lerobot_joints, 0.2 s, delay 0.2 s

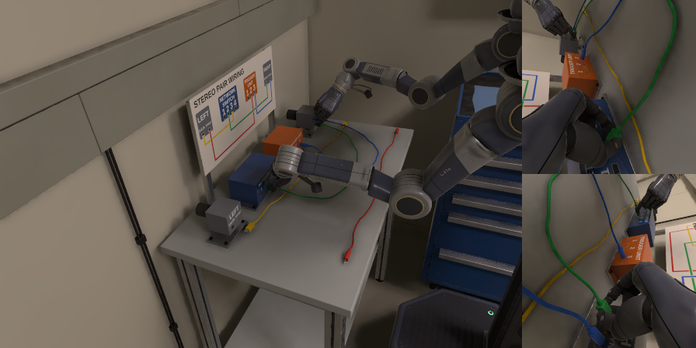R joints 24 52 -1 38 47 -82 -129, 657 -309 55, 53 0 -85, -2 100 -1, 1, tips 17 36 124, 16 59 125, 7 45 63, -10 43 56, -22 41 51. L joints -1 39 8 58 37 -72 -112, 650 125 43, 55 2 -84, -1 100 1, 2, tips 16 -34 124, 16 -57 125, 7 -45 63, -11 -43 56, -22 -42 51. Torso joints 651. Base. Camera 206 966 736, 42 -72 -56, -89 -45 -9
{"right_j1.pos": 24.2, "right_j2.pos": 52.3, "right_j3.pos": -1.4, "right_j4.pos": 37.7, "right_j5.pos": 47.4, "right_j6.pos": -81.8, "right_j7.pos": -129.0, "right_grip.pos": 1, "right_thumb_x.pos": 16.6, "right_thumb_y.pos": 36.0, "right_thumb_z.pos": 123.6, "right_index_x.pos": 15.6, "right_index_y.pos": 59.3, "right_index_z.pos": 125.3, "right_middle_x.pos": 6.8, "right_middle_y.pos": 45.3, "right_middle_z.pos": 63.2, "right_ring_x.pos": -9.9, "right_ring_y.pos": 43.0, "right_ring_z.pos": 56.3, "right_little_x.pos": -22.3, "right_little_y.pos": 41.3, "right_little_z.pos": 51.1, "left_j1.pos": -1.0, "left_j2.pos": 38.6, "left_j3.pos": 8.1, "left_j4.pos": 57.8, "left_j5.pos": 36.6, "left_j6.pos": -72.0, "left_j7.pos": -111.5, "left_grip.pos": 2, "left_thumb_x.pos": 16.2, "left_thumb_y.pos": -34.1, "left_thumb_z.pos": 123.7, "left_index_x.pos": 15.9, "left_index_y.pos": -57.4, "left_index_z.pos": 125.3, "left_middle_x.pos": 6.8, "left_middle_y.pos": -44.6, "left_middle_z.pos": 63.2, "left_ring_x.pos": -10.5, "left_ring_y.pos": -43.0, "left_ring_z.pos": 56.3, "left_little_x.pos": -22.1, "left_little_y.pos": -41.8, "left_little_z.pos": 51.3, "t1.pos": 650.7, "forward.pos": 0.0, "left.pos": 0.0, "turn_left.pos": 0.0}

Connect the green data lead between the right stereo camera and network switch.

{"right_j1.pos": 23.9, "right_j2.pos": 54.1, "right_j3.pos": -1.3, "right_j4.pos": 34.5, "right_j5.pos": 47.5, "right_j6.pos": -80.4, "right_j7.pos": -130.0, "right_grip.pos": 0, "right_thumb_x.pos": 18.2, "right_thumb_y.pos": 64.5, "right_thumb_z.pos": 109.9, "right_index_x.pos": 21.7, "right_index_y.pos": 30.3, "right_index_z.pos": 110.8, "right_middle_x.pos": 6.8, "right_middle_y.pos": 45.4, "right_middle_z.pos": 63.1, "right_ring_x.pos": -9.9, "right_ring_y.pos": 43.2, "right_ring_z.pos": 56.2, "right_little_x.pos": -22.0, "right_little_y.pos": 41.3, "right_little_z.pos": 51.1, "left_j1.pos": -0.7, "left_j2.pos": 40.5, "left_j3.pos": 8.1, "left_j4.pos": 54.7, "left_j5.pos": 36.6, "left_j6.pos": -70.9, "left_j7.pos": -112.4, "left_grip.pos": 0, "left_thumb_x.pos": 18.7, "left_thumb_y.pos": -62.1, "left_thumb_z.pos": 111.4, "left_index_x.pos": 21.4, "left_index_y.pos": -29.0, "left_index_z.pos": 111.2, "left_middle_x.pos": 6.8, "left_middle_y.pos": -44.7, "left_middle_z.pos": 63.2, "left_ring_x.pos": -10.7, "left_ring_y.pos": -43.1, "left_ring_z.pos": 56.0, "left_little_x.pos": -21.7, "left_little_y.pos": -41.8, "left_little_z.pos": 51.3, "t1.pos": 650.7, "forward.pos": -0.2, "left.pos": 0.0, "turn_left.pos": 0.0}
